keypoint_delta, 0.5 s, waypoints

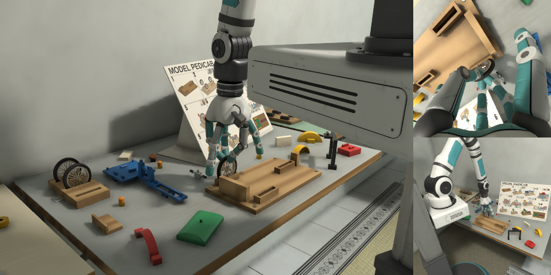R 48 310 792, -2 100 2, -71 -3 70, 3, tips 0 -10 146, 89 -29 145, 6 7 146, -6 8 146, -89 -29 145. Base. Camera 388, 0 31 95, 100 0 0

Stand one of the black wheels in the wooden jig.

R500500500504500496497500503t500498500i500500500m502502500r499502500l499500500
